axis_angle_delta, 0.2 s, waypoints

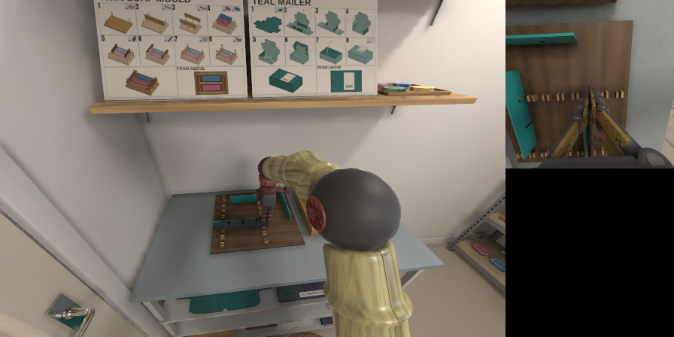R 551 -63 70, -1 1 -100, -98 21 1, 4. Base. Camera 61 163 706, 79 -26 -56, -31 -95 0

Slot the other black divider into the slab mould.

position: 0.0 0.0 3.0; rotation: 0.81 0.55 -0.20 0.2; gripper: 0.0
base: 0.0 0.0 0.0
